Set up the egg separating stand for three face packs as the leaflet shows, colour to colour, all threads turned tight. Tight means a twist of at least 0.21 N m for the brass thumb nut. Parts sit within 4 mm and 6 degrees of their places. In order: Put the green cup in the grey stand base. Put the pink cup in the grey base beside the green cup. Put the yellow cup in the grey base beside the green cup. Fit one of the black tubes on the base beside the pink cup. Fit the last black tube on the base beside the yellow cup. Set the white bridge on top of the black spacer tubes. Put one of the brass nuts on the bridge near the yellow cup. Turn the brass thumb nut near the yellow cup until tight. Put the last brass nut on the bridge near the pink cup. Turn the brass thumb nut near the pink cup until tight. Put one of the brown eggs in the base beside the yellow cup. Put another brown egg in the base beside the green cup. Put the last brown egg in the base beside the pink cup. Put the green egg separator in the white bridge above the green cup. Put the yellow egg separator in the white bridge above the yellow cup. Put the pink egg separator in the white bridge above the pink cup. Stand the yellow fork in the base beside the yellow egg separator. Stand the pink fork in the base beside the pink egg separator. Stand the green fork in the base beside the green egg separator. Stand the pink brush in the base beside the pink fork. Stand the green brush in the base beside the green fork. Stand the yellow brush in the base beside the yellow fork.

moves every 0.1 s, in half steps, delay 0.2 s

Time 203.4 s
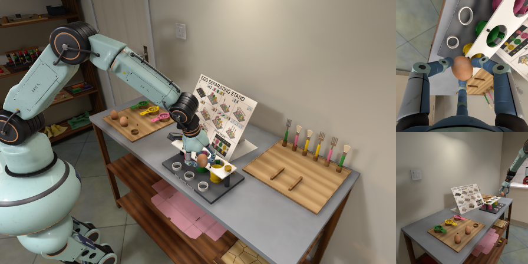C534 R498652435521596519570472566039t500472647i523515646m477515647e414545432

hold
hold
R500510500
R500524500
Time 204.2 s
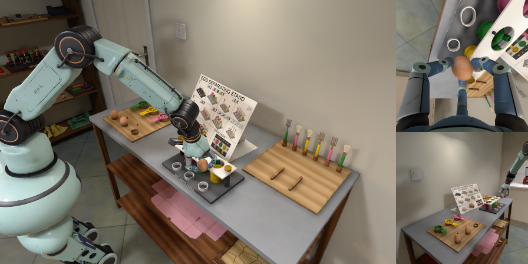C534 R499660435520596519570472566039t500472647i523515646m477515647e416547432

R498556500m509496497
R498534500t500506498i491496497
R500514500m510496497
hold
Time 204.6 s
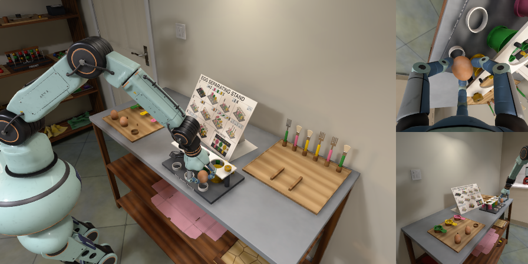C534 R499673435520596519570472566039t500473646i523515646m477515647e422555432

hold
hold
R500508498
R500516498502500498500
R500520498
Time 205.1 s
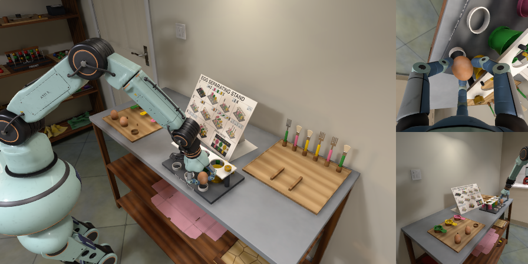C534 R499674435521596519570472566039t500473646i523515646m477515647e422556432

R500518498
R500518500
R500516500
R500510500
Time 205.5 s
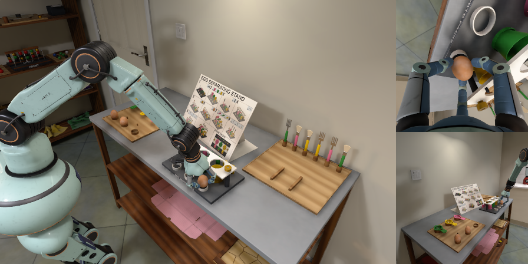C534 R499679435521596520570471566039t500473646i523515646m477515647e424558431

hold
Ri492496498
Rt500503499i495498499m506497498
R500500500i496498499m505497498
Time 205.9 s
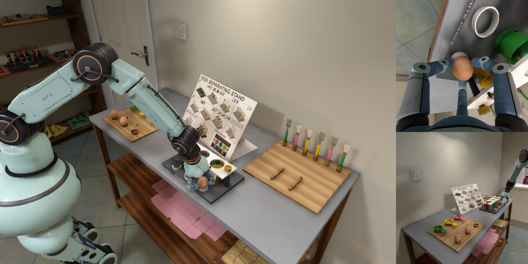C534 R499680435521596520570471566039t500473646i523515646m477515647e425559431

Rt500501500i498499500m501499500
Rt500499500i500500499m499500500
Rt500497500i502502500m497502500
Rt500495500i504503500m496503500
Rt500495500i505502500m494502500
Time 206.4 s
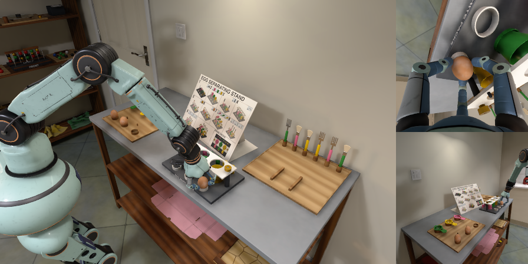C534 R499680435521596520570471566041t500472647i524516647m476516647e425559431

Rm496501500
Ri502499500
Rm500499500
hold
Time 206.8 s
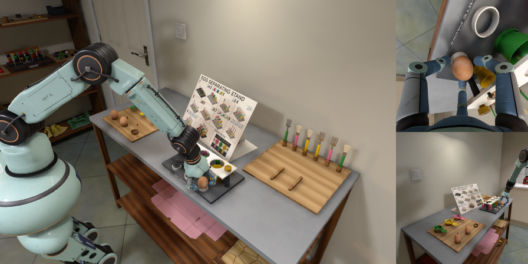C534 R499680435521596520570471566051t500467647i529518647m471518647e425559431

hold
R500486500
R500472500
R500456500
R498450500t500497500i503502500m497502500
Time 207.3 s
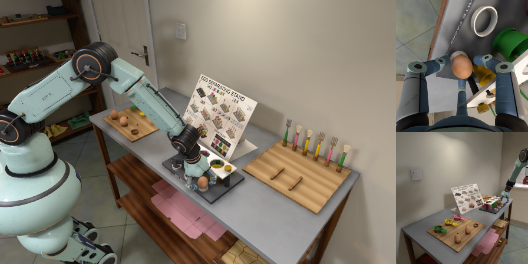C534 R499678435522596520570471566051t500466647i529517647m471517647e424559431

R486460501500498502500
R470476504500494502500
R449486520502488502500
R433490540502486502500
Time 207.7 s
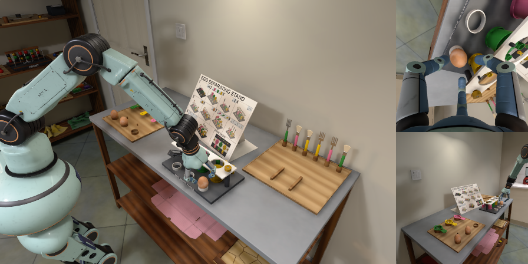C534 R497670435521596520569471566057t500464647i532518647m469518647e420553432

R422492557500482502500
R417492565500480504500
R415492569500480504500
R418492573500480504500
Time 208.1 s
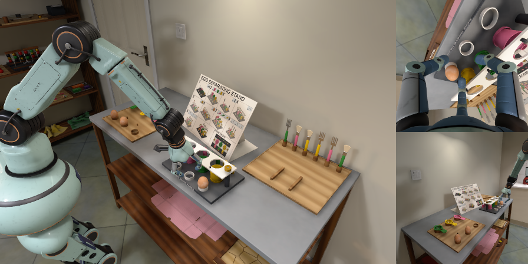C534 R482667444518596523561471574058t500463647i532519647m468519647e413545435

R420492575502478504500
R424492575502480504500
R424494577500480504500
R424494578500480504500
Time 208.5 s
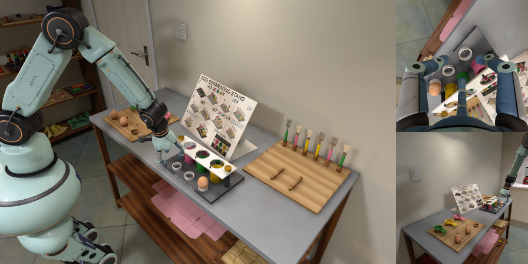C534 R464666460512596526550472582058t500463647i532519647m468519647e405537442

R424496580500478504500
R426498580500478504500
R426498580502480504500
R428498580502480504500
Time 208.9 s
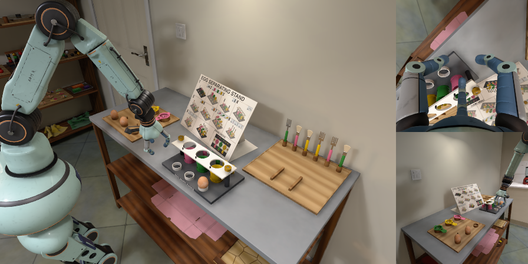C534 R447665477506596526537473589058t500463647i532519647m468519647e397533450

R431498582500480504500
R431502584500480504500
R431504584500480504500
R431504584500480504500
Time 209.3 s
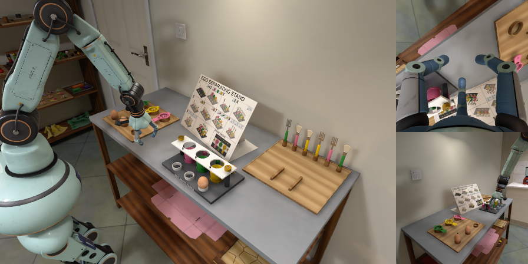C534 R431665494500596527524474593058t500463647i532519647m468519647e390531458

R433502586500480504500
R435504586500480504500
R435506588500480504500
R437508587500480504500
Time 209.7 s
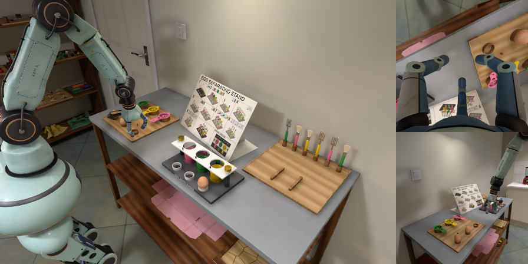C534 R416665513494596526511475596058t500463647i532519647m468519647e385531467

R437506589500480504500
R439508591500480504500
R443508593500480504500
R447510593500480504500
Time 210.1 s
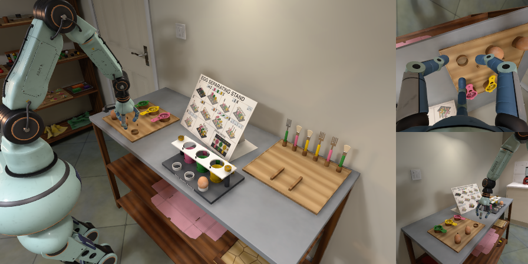C534 R402667532488596523497476597058t500463647i532519647m468519647e381534477

R455510590500480502500
R463508583500482502500
R479506562500488502500
R495504541502492502500
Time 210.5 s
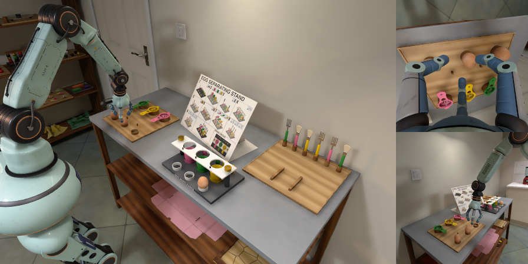C534 R391669551483596520483477596058t500463647i532519647m468519647e378540489

hold
R502500504
hold
hold
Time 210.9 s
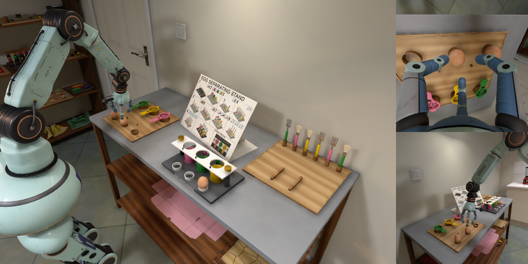C534 R389670559481596520478476595058t500463647i532519647m468519647e377545494

R500510502
R500524502m501499500
R500542502t500504499i495497499m506496498
R500554502502500498500t500503500i497498500m502498500
R500548500t500504499i496498499m504497499
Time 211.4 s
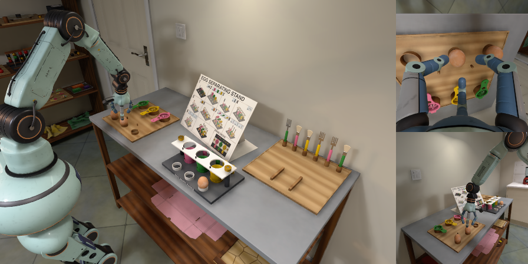C534 R389672559481596520478476595058t500463647i532519647m468519647e378546495

R500532500t500499500i500500501m499500500
Rt500499500m499501500
R500504500
hold
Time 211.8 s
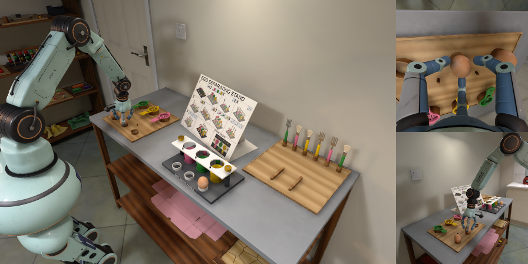C534 R389682559482596521478476594050t500467646i529517646m472516646e380552500

Rt500504500i495497499m504498500
hold
Rt500504500i495497499
Rt500504500i496498500m504498500
